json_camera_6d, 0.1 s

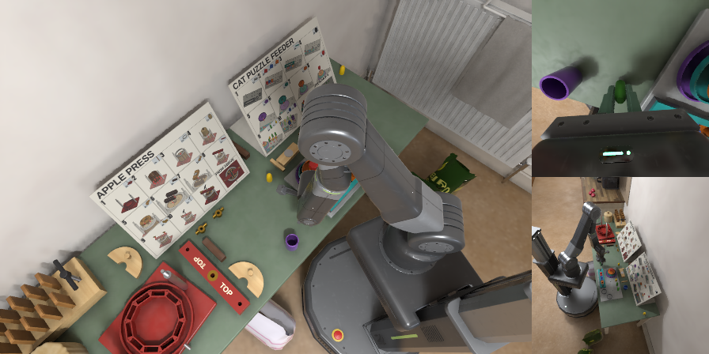R 131 128 1091, 3 45 89, 27 -86 43, 19. Base. Camera 1068, -3 -45 -89
{"arm": {"position": [0.131, 0.128, 1.091], "rotation": [-0.963, -0.226, 0.149, 0.269, -0.862, 0.430], "gripper": 0.019}, "base": [0.000, 0.000, 0.000]}

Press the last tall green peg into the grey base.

{"arm": {"position": [0.131, 0.119, 1.076], "rotation": [-0.963, -0.226, 0.149, 0.269, -0.862, 0.430], "gripper": 0.000}, "base": [0.000, 0.000, 0.000]}
